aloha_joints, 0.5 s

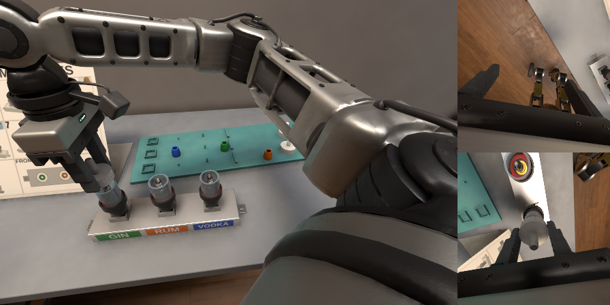R joints 97 29 -83 100 99 -100 -157, 421 -84 1035, 0 0 -100, -76 65 0, 44. L joints 140 40 -122 83 -54 98 -145, 452 251 1178, 0 0 -100, 0 -100 0, 110. Torso joints 402. Base. Head -47 41. Camera 97 -62 1284, 51 -56 -65, -74 -68 0
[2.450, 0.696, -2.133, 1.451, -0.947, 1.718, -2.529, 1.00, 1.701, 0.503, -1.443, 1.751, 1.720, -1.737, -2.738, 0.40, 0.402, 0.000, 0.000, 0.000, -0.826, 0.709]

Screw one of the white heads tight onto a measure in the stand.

[2.450, 0.697, -2.133, 1.451, -0.947, 1.718, -2.529, 1.00, 1.668, 0.505, -1.461, 1.763, 1.685, -1.708, -2.678, 0.36, 0.402, 0.000, 0.000, 0.000, -0.826, 0.709]
